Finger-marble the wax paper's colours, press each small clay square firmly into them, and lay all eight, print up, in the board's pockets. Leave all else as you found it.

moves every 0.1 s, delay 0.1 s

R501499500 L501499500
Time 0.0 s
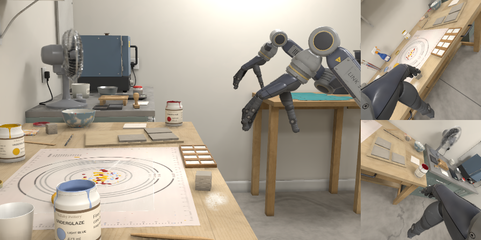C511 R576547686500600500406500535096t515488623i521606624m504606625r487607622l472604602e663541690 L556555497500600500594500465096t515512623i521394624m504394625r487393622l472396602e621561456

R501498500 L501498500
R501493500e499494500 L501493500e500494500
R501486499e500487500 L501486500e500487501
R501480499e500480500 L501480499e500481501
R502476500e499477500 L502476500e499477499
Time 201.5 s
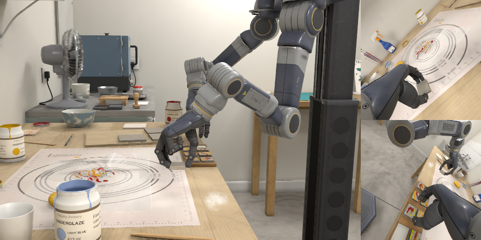C511 R519575580500600500503500400046t515516625i524577626m506578626r490540566l479539560e533534681 L493576496501600500600499493033t515477624i524428625m507428625r490457556l478458551e569557536

L451496512500492501500t502487497i499506499
L452496514499491501500
L452496517499491500500
L453497520500492500500
L454498522500492501500
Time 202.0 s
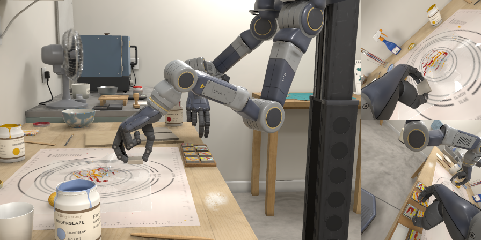C511 R519575580500600500503500400046t515516625i524577626m506578626r490540566l479539560e533534681 L463575505501600500600499510033t515476624i523428625m507428625r490457556l478458551e555551534

L455501523499492501500
L457506523499492501500
L466518518500494501500
L477529513500496501500
L490529507
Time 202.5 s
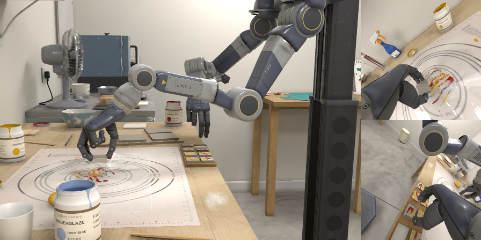C511 R519575580500600500503500400046t515516625i524577626m506578626r490540566l479539560e533534681 L442582515500600500598499522033t515476624i523428625m507428625r490457556l478458551e543544536

L498521502500499501500
L502514500
L502508500t501491498i500505499m500504499
L501504500t500497500i500502500m500501500
L501502501t500501500i500499500m500499500
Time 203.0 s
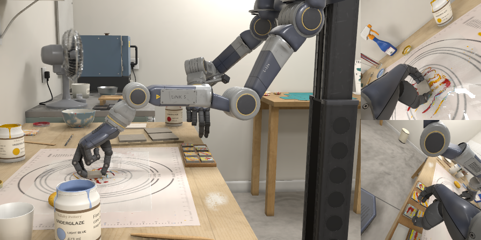C511 R519575580500600500503500400046t515516625i524577626m506578626r490540566l479539560e533534681 L442590516500600500597500523034t515477624i524428625m507428625r490457556l478458551e543545537

Lt500502500i500498500m500498500
L502499500t500503500i500496500m500497500
L502495500t500504500i500496500m500496500
L503490501t500505500r500500501l500500501
L505487502r500501504l501502503
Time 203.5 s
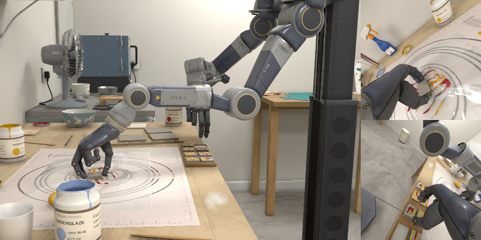C511 R519575580500600500503500400046t515516625i524577626m506578626r490540566l479539560e533534681 L442589516500600500597500523042t515481624i524423625m507424625r490457556l478458551e544545537

L508487502r501503505l501503504
L513491503r500502506l501501503
L517496504r500501503l500500502
L515502504r500500502l500500502
L510506503r500500502
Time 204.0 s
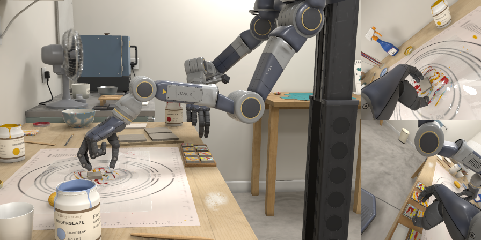C511 R519575580500600500503500400046t515516625i524577626m506578626r490540566l479539560e533534681 L447585517499600500597501523046t515484624i524423625m507423625r490460562l478460555e549549538

L505507502l500500502
L502507501r500500502
L501506501r500500502l501500502
L502506501r500500502
L503508501500500499500
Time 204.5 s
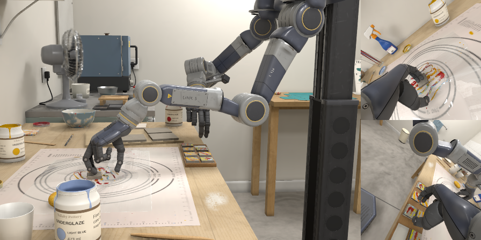C511 R519575580500600500503500400046t515516625i524577626m506578626r490540566l479539560e533534681 L449588517499600500597501523045t515484624i524423625m507423625r490460565l478460558e550550539

L504509501m500498501l500501501
L504510501i500499501
hold
Lm499499501
hold
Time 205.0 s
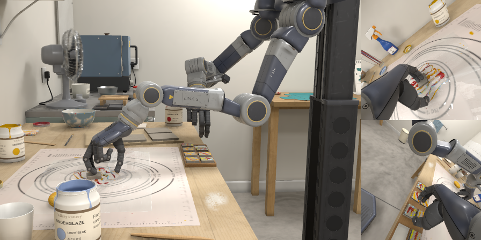C511 R519575580500600500503500400046t515516625i524577626m506578626r490540566l479539560e533534681 L449588517497600500597503523047t515484624i524422626m507422625r490460566l478461559e551550539

hold
hold
Lm500500501
Li501501500
hold
L504508501m500500501
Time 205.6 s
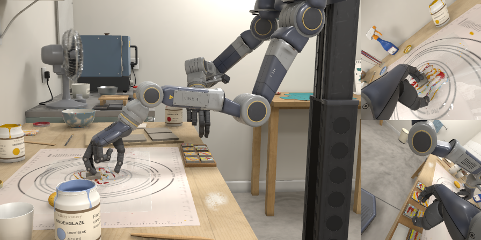C511 R519575580500600500503500400046t515516625i524577626m506578626r490540566l479539560e533534681 L449588517497600499597503523047t515484624i523421626m506422625r490460566l478461559e551550539

L503502501
L501496501
L500492500m500501501
L497490499t500502500i500499499m500499500
L493491498i500499499e490493493
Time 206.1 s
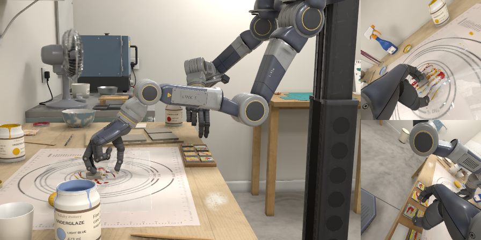C511 R519575580501600500503500400046t515516625i524577626m506578626r490540566l479539560e533534681 L448585517500600500597500523047t515484624i524422625m506422626r490460566l478461559e549549538

L489494498i500498500m500499499
L486497497
L486499497
L491500498
L496500499
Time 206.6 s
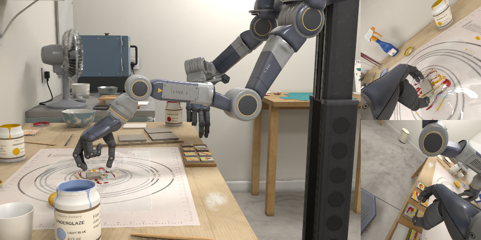C511 R519575580500600500503500400046t515516625i524577626m506578626r490540566l479539560e533534681 L442584516500600500597500523050t515485624i524420625m506421625r490460566l478461559e543544536

L499499500
hold
hold
hold
L500504500
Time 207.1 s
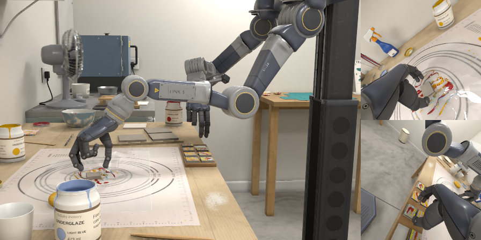C511 R519575580500600500503500400046t515516625i524577626m506578626r490540566l479539560e533534681 L441584515500600500597500523050t515485624i524420625m506421625r490460566l478461559e542544536

L500509500
L500510500
L501509501
L501506501
L502504501t500496500i500504500m500504500
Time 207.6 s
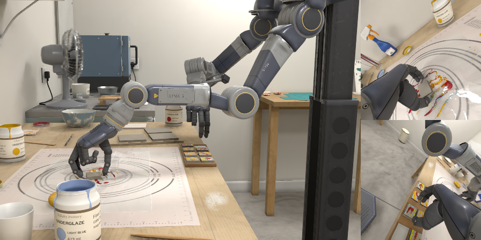C511 R519575580500600500503500400046t515516625i524577626m506578626r490540566l479539560e533534681 L440589515500600500597500523050t515485624i524420625m506421625r490460566l478461559e542544536

L501503501t500488500i500512500m500512500
Lt500495500i500506500m500505500
Lt500494499m500502499r500500499
L502501500t501488498i499505499m500505498r500500497l501499498
Lt501485497i499507499m500507498
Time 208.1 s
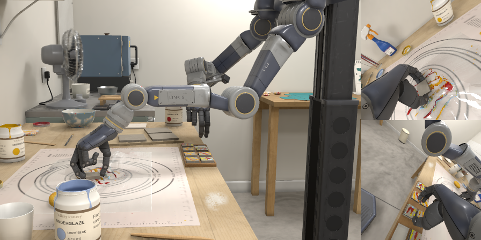C511 R519575580500600500503500400046t515516625i524577626m506578626r490540566l479539560e533534681 L440590515500600500597500523034t515477624i524427625m506428625r490460564l479461558e542544536

Lr500500497l501499497
Lt501487497r500500497
L502500500r500500497l501500498
L502494500m500507498r500500497l500500498
L502487500i499508498r500500497l500500498
L501479500
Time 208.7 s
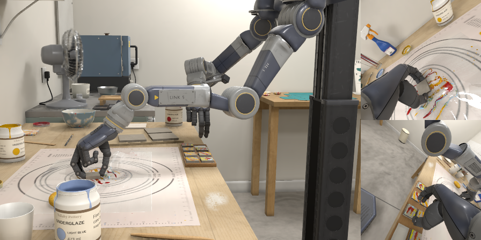C511 R519575580500600500503500400046t515516625i524577626m506578626r490540566l479539560e533534681 L441589515500600500597500523033t515476624i524428626m507428625r490460560l479460555e542544536

L501475501t501487497r500499497l500499498
L501479501
L501485501
Li499507499r500499499l500499498
L500497500
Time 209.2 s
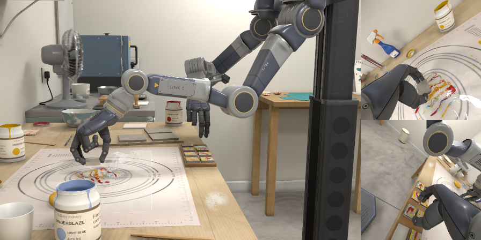C511 R519575580500600500503500400046t515516625i524577626m506578626r490540566l479539560e533534681 L441579515500600500597500523033t515476624i524428625m507428625r490459557l478459552e541543535

hold
Lr499498499
R501498501t500498500i500502500m500501500 L502497501
R501490501499500500500 L502489502
R499481502498501500500t500499500 L503481504502500500500
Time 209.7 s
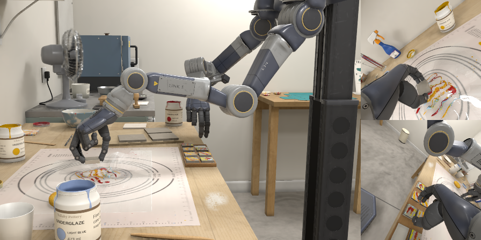C511 R519573580501600500503500400048t515515625i524578626m506578626r490540566l479539560e532534681 L441577515500600500597500523033t515476624i524428625m507428625r490457556l478458551e541543535

R495474507493502499500 L508477512508499499500
R491472512488503497500 L515478520514498498500
R488477514484504495500 L518481526517497498500
R487484514483504494500 L519483528518497498500
R486487514483504495500 L519483528519497498500
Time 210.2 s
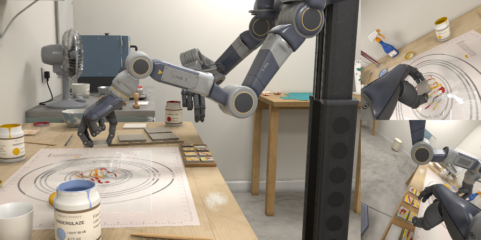C511 R514561585506597477496477403049t515515625i524579626m506579626r490540566l479539560e542538689 L448567527502597525596491526033t515476624i524428625m507428625r490457556l478458551e542544537

R486488514483504495500e528515510 L519484527519497498500
R487488514482505495500e528515506 L519484527519498498500
R487488514482505495500 L520485527519498497500
R487489514483504495500 L519485528519498497500
R487489514483504495500 L519485528519497498500
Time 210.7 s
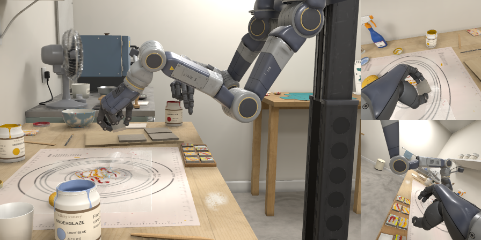C511 R507555590510585448486450415049t515515625i524579626m506579626r490540566l479539560e557546691 L457559541504584554594479525033t515476624i524428625m507428625r490457556l478458551e546548541

R487489513483504494500 L519485528519497498500
R488489513483504494500 L520485527519498498500
R488489513483504495500 L519485527519498498500
R487489513483505495500 L519485528519497498500
R488490513483505495500 L520486529519497497500
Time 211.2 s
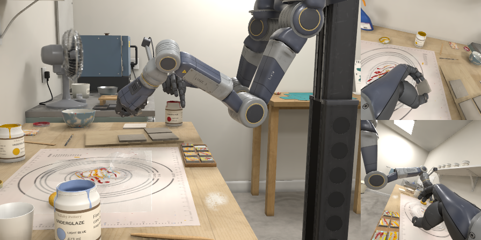C511 R500548597513562423474427437049t515515625i524579626m506579626r490540566l479539560e565553685 L467550557503560580592467521033t515476624i524428625m507428625r490457556l478458551e553552547

R488490513483504495500 L520486528519498497500
R488489512483504495500e502503493 L519486528519498498500
R488489512483504495500 L519486528519497498500
R488490513483504495500 L520486529519497498500
R489490511483504494500 L520486529519498499500
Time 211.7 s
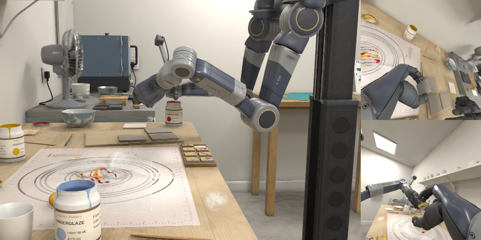C511 R492540604509530405461413469049t515515625i524579626m506579626r490540566l479539560e568555679 L479540575500525597589456511033t515476624i524428625m507428625r490457556l478458551e565558552

R489490510483504494500 L518487528517498499500
R489490509483505495500 L516489526515498498500
R491492502486504496500 L511492524511499499500
R494494493490503497500 L507495522507499500500
R497496487494502498500 L503498521
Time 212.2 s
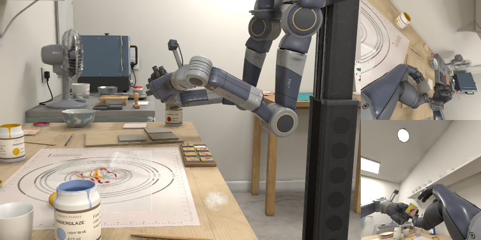C511 R486535607504504400453412495049t515515625i524579626m506579626r490540566l479539560e568557674 L485534588497502600588452503033t515476624i524428625m507428625r490457556l478458551e578560554

R500498485 L501499519501500500500
R501499490 L501499517
L501500515
L501500509
R502499500
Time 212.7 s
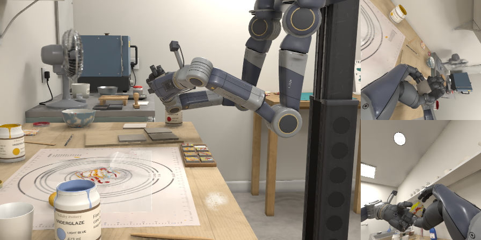C511 R485534602503500400452412499049t515515625i524579626m506579626r490540566l479539560e567557673 L486534597497500600588452502033t515476624i524428625m507428625r490457556l478458551e579561554

hold
hold
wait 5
L501500499
hold
hold
